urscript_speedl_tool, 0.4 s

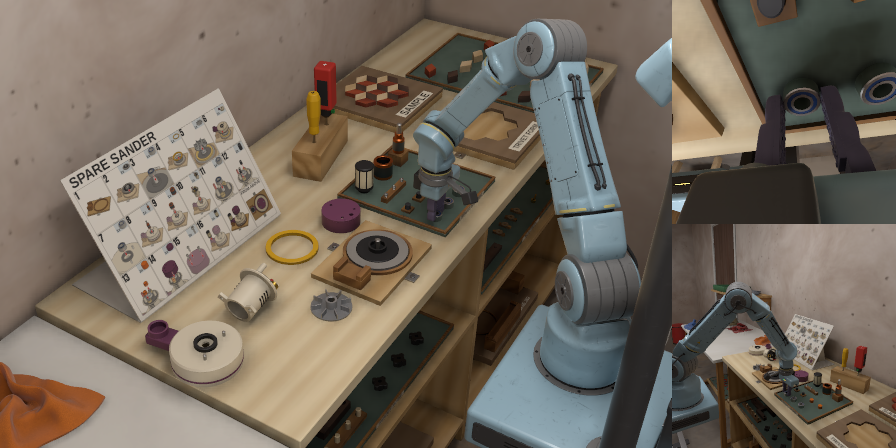R 196 1100 1520, 0 100 0, 54 0 84, 27. Base. Camera 1948, -1 60 80, 100 1 0

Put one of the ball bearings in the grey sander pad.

speedl(in_tool([0.003, -0.009, -0.018, 0.00, 0.00, 0.00]), a=5)
rq_move(255)
set_base([0.000, 0.000, 0.000])
